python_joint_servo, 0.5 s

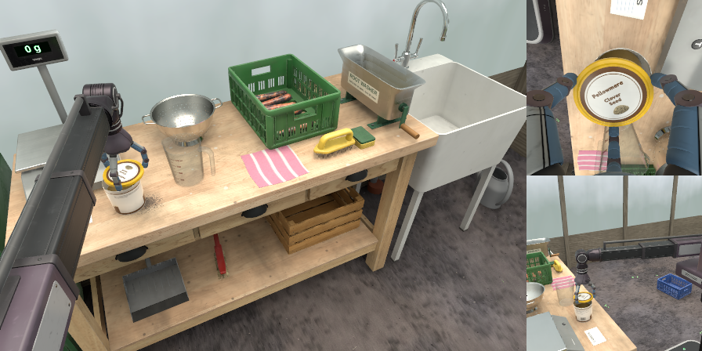R joints -74 173 219 3 -88 6, 268 813 1021, -3 5 -100, 37 93 3, 110, tips 0 -65 148, 56 32 147, -53 30 147. Torso joints 787. Camera 315 -136 1720, 29 70 -65, 91 -41 -3
arm.servo_j([-1.295, 0.173, 0.219, 0.046, -1.533, 0.105])
arm.gripper.move(0.110)
arm.move_thumb(0.000, -0.065, 0.148)
arm.move_index(0.056, 0.032, 0.147)
arm.move_middle(-0.053, 0.030, 0.147)
torso.move(0.787)

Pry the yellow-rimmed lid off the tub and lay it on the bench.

arm.servo_j([-1.179, 0.165, 0.210, 0.006, -1.562, -0.013])
arm.gripper.move(0.096)
arm.move_thumb(0.000, -0.049, 0.148)
arm.move_index(0.030, 0.017, 0.146)
arm.move_middle(-0.029, 0.017, 0.145)
